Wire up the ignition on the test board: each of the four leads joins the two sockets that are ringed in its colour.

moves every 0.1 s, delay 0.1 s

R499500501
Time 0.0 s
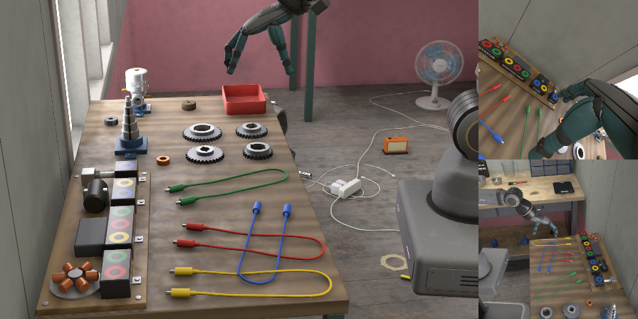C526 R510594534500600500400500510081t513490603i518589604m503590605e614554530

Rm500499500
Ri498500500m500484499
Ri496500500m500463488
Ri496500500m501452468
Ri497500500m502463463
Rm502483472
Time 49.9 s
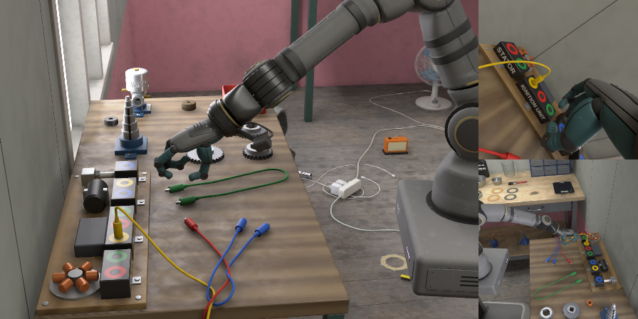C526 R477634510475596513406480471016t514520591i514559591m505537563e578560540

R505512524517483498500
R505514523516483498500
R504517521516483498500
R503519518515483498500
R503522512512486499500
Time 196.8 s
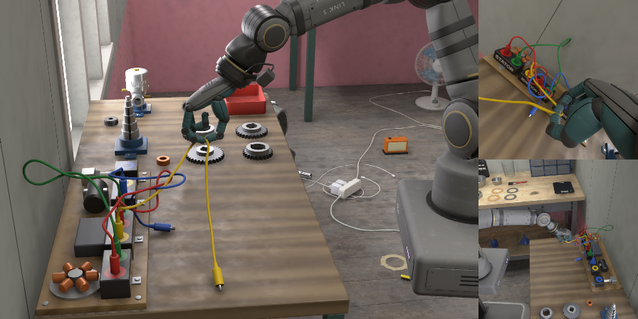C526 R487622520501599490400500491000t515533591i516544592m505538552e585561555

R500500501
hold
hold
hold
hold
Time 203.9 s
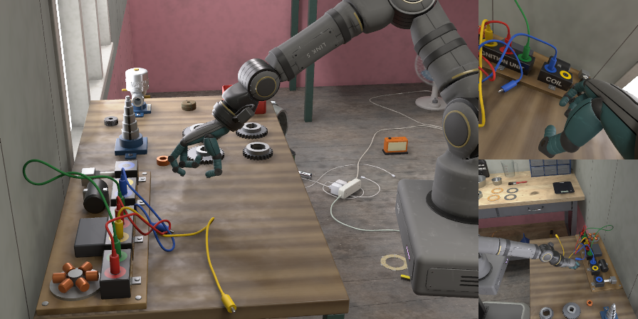C526 R481649540494594466401499516023t514515591i514564592m505537562e580573570

R503491498501498500500t500501500i500498500
R507483494502496500500t500502500i500499500
R515477488503492499500t500503499i500497499m500500499
R523476482503489499500t500501500i500498500m499500500
R527479479503489499500m499500500e521496507
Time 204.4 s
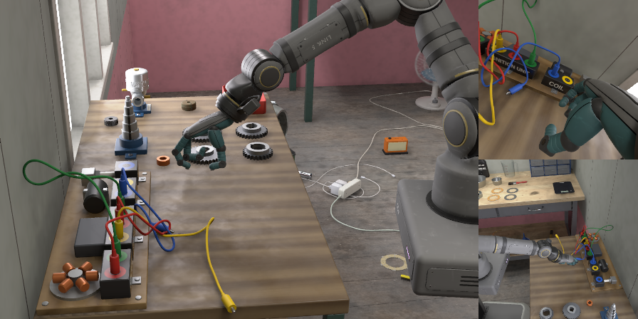C526 R484643537496595468401500510020t514517590i514562591m505537562e582572571

R526484480503490499500t500504499i500495499m500500499
R517491486t500502500i500499500m501500500
R508496493t500503499i500496499m501500499
R502499498500499500500t500500501i500500501m500500501
Rt500501500i500498500
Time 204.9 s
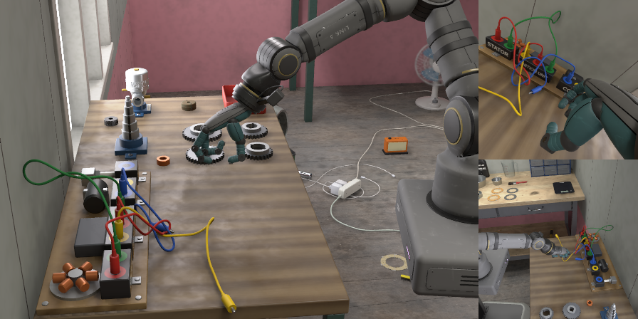C526 R493638530500596471400500500015t514520590i514558591m506537562e589570572

Rt500500501i500501501
hold
R498500500
R494500498500501502500e496501499
R487501495500503504500e492500496
R479501490499505507500e487500493
R473500484498505510500e482500490
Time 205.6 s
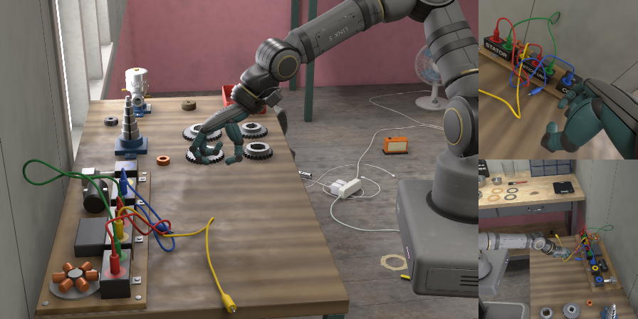C526 R491638530498596471400498501015t514520591i514559592m505537563e588571572

R470499476496503512500e478499487
R470498466494500513500e476499483
R473497455491496513500e475498479
R480497444489492511500
R490499437487487507500e476498474
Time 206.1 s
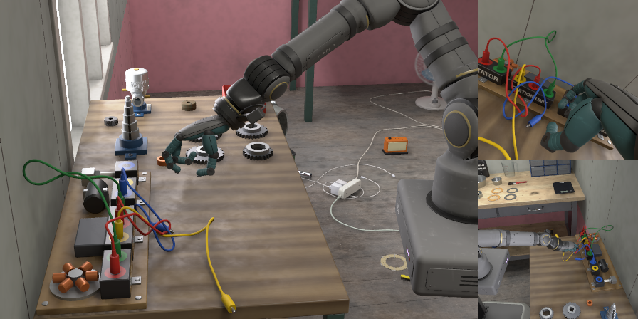C526 R479638520483593466402483505015t514520591i514559592m505537563e578571566

R501502433487483502500e478499472
R512507433489481497500e480499472
R521512438492481492500e482500473
R527517447496482488500e485500474
R528518458499484486500e488500476
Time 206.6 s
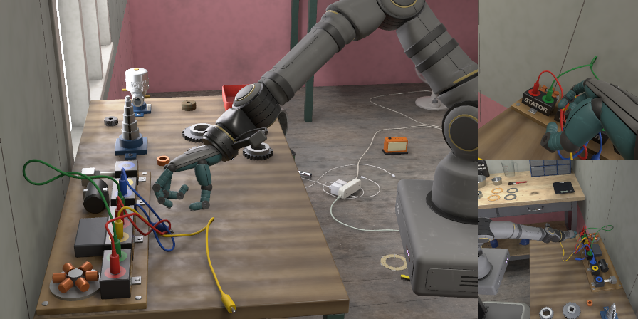C526 R478639491488584447403477487015t514520591i514559592m505537563e568570554

R527518469502487486500e491499479
R523516479503490488500e494499482
R517512487503494491500e496499487
R511507493502496494500e498500492
R505503497e499500496
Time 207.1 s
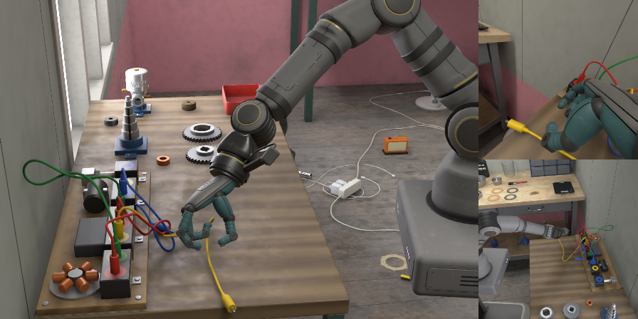C526 R490647475515584447406496467015t514520591i514559592m505537563e564570545

Re500500499
hold
hold
R502503495
R504508489
R507514483
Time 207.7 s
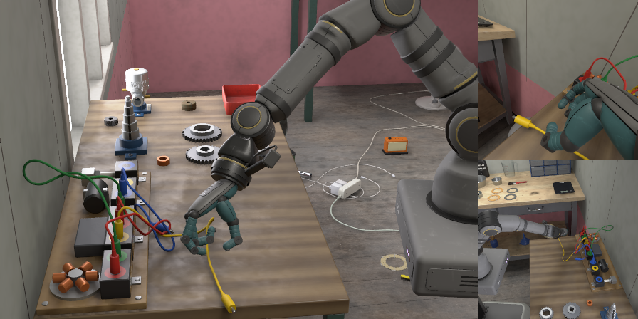C526 R492648474519584449406500465015t514520591i514559592m505537563e564570544

R508518480500499500500
R509521478
R508524479500499500500
R507523484500499500500
R504520489t501503500i500497500
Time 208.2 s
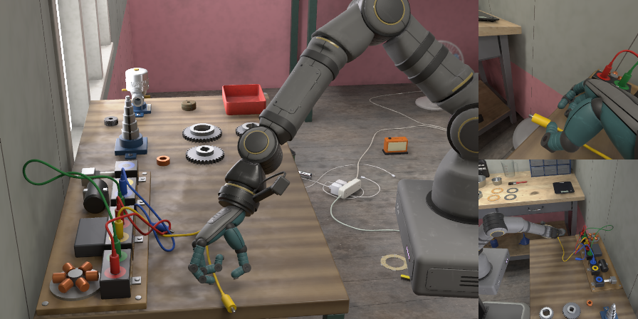C526 R496656465520584449407500463015t514520591i514559592m505537563e559574542

R503515494t501505500i501495500
R501511497i501495500
Ri500495500
R500502501i500495500
Rt500502500i500495500
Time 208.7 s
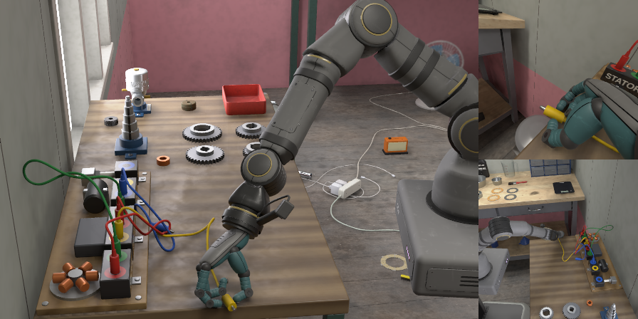C526 R497663462520584449407500463009t515524591i515554592m505537562e555579542

Ri501495500
Rt500503500i501495500
Rt500500499i500498499
Rt500504497i501495496m500500498
Rt501508495i502492494m500500497
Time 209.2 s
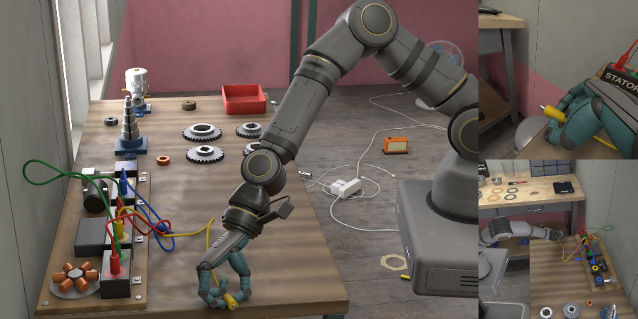C526 R497663462520584449407500463004t515526591i515549593m505537562e555579543

Rt501509495i502491495
R500498501t501507497i501494498m500500497
R500491501
R501482503t501505499i500496499m500500497
R502471509501499502500t501503499
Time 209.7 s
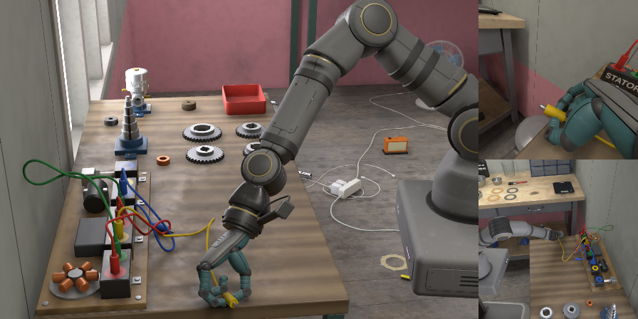C526 R497663462520584449407500463003t515527590i516548591m505537558e555579543

R503464516502497504500i500496498m500500497
R505461524505493508500
R507464530507490512500m500500498
R507469534509488515500t500505498i500495497m500501498
R506474537510487516500t500506498i501494497
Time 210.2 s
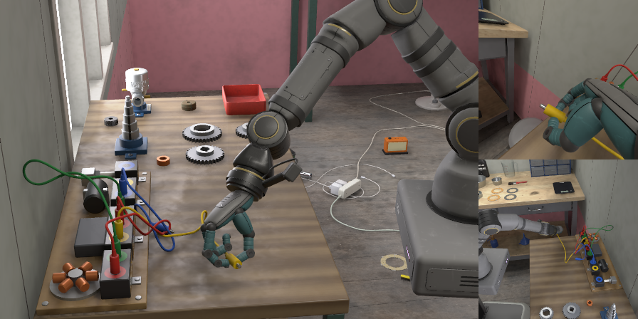C526 R498648469516588455410494457004t515526590i516548592m505537555e566568544

R505478539510487517500t500507497i501493496
R504480540510487517500t501508497i502492496
R503483541510487517500t501509496
R501485541510487516500t502510496i502491495
R499487542510487516500t502511496i501490495
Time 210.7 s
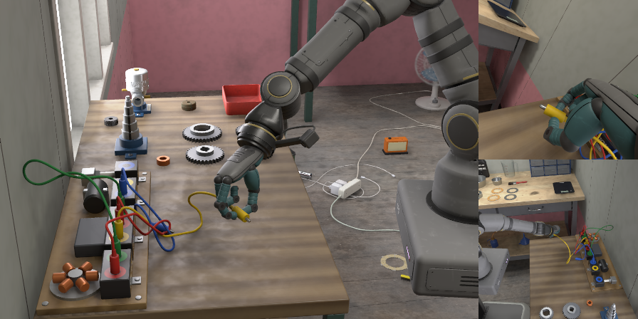C526 R500639486499595470424480438003t515527590i516547591m505538553e579563553

R497488542510487516500t501509497i500492496
R495490543510487517500t501505498i499494497m500500499
R492492543510487517500t501504499i499495498
R489494542510487517500
R485495541510487517500
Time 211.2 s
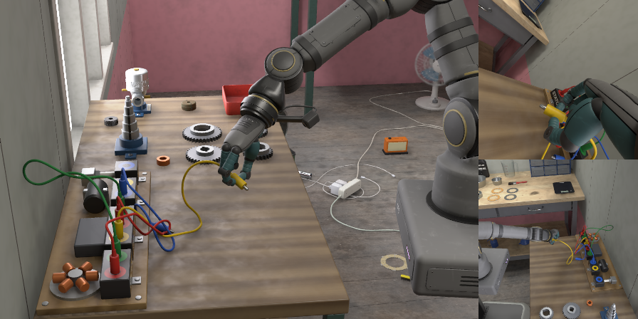C526 R498634505479596483444474421004t515526590i516548592m505538553e587565564

R482496539510487517500
R478497538511487516500
R474498536511488516500
R471499533510488517500
R468501530510487517500t501506498i501495497
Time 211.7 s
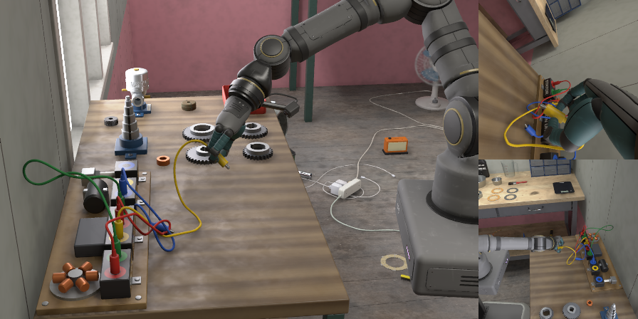C526 R489632523457590492468476408004t515526591i516548592m505538552e587573574

R466502527510487517500t501507497i501494496
R465503524510487517500t501508497i501493496
R463504522510488517500t501509496i501492496
R462506520510488517500t502510495i502491495
R461508518511488517500t502511495
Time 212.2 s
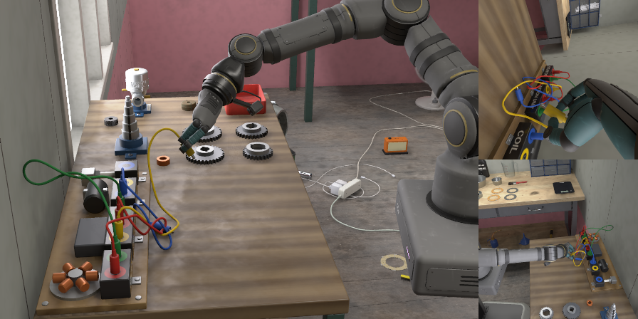C526 R474632535437577493492485401004t515527591i515547592m505538552e578585580

R461510516511487518500t501509496i501492495
R461513513510487517500t501508497
R463517510509489515500t501506498i499493496
R466519507507492512500t501507497
R473519503505495508500t501509497i501492496
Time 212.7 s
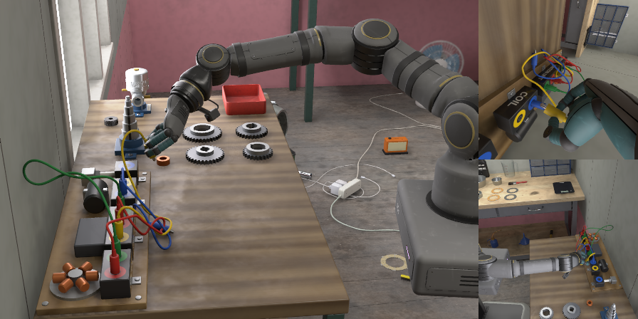C526 R456637541421560490514501401003t515527590i515547591m505538552e565600579

R481517501t502510495i502491495
R489511500501499502500t501507497i501494497
Rt501505498i501496498
Ri500495498
hold
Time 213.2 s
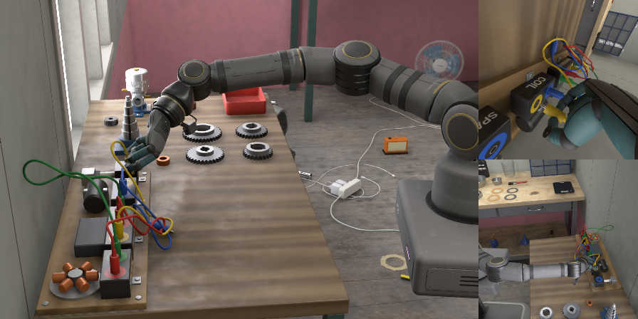C526 R448643542417554488519507402003t516527590i516548592m505538552e558607574

hold
R499501498499500504500
R498503496499500507500
R497505496498500510500
R497504496498500510500
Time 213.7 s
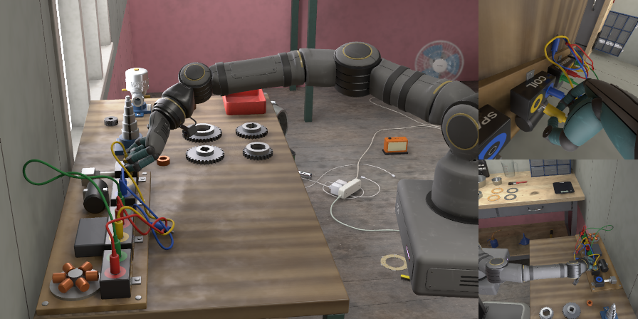C526 R447643541415551488518507402004t516527590i515548592m505538552e559609575

R497505497498500507500
R497504497
R497503496
R496501495
R495501495
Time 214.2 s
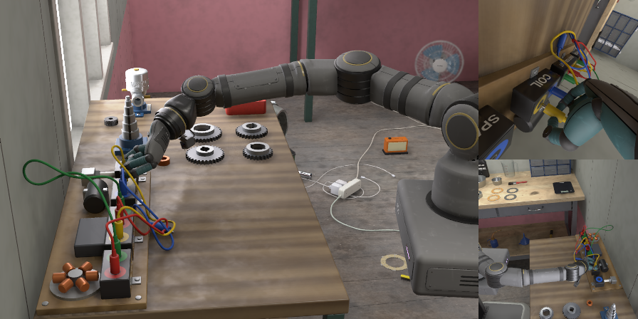C526 R446645540411543487518506402004t516527591i515548592m505538552e559613577

R495501495
R498502498498500502500
R501502501496500504500
R503504504494500506500t500506498i501494497
R504503505493500507500t501507497i502493496
